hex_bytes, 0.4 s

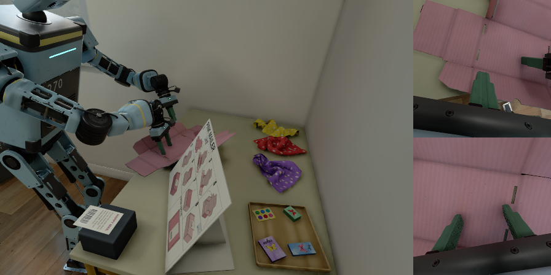R -151 635 949, 30 95 -8, -25 0 -97, 68. L -136 568 1126, 40 84 -36, -57 -8 -82, 0. Base. Camera 652, 3 51 86, 100 -7 0

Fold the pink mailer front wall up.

800800800800800800624A7053DA9C884548862FFF800800800
